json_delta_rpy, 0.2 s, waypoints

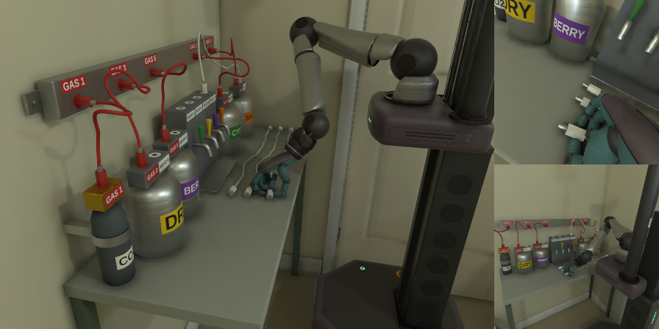R 402 196 -4, -3 31 -95, 99 11 0, 8, tips 18 33 106, 17 68 107, 6 44 74, -10 41 66, -21 39 59. Base. Camera 250 1084 508, 22 -88 -41, -97 -24 0

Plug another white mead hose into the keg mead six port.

{"arm": {"position": {"x": 0.6, "y": 0.1, "z": -1.6}, "rotation": {"roll": 0.0, "pitch": -0.1, "yaw": -0.1}, "grip": 0.07, "thumb": {"thumb_x": 0.0, "thumb_y": 0.0, "thumb_z": -1.0}, "index": {"index_x": 1.0, "index_y": -4.0, "index_z": -1.0}, "middle": {"middle_x": 0.0, "middle_y": 0.1, "middle_z": -0.3}, "ring": {"ring_x": 0.0, "ring_y": 0.0, "ring_z": -1.0}, "little": {"little_x": 0.0, "little_y": 0.0, "little_z": -1.0}}, "base": {"forward": -0.1, "left": -0.1, "turn_left": 0.0}}
